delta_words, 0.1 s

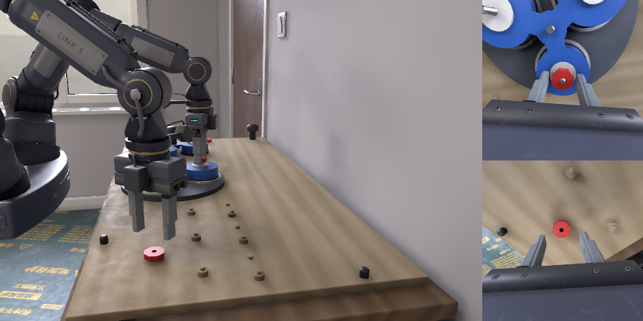R -143 284 605, 0 100 0, 89 0 -45, 53. L -107 274 1015, 0 100 0, 13 0 99, 44. Base. Camera 358, 0 27 96, 100 0 0

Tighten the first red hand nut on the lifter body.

R right 0 L right 0 tipaway 0 close 40 B500500500
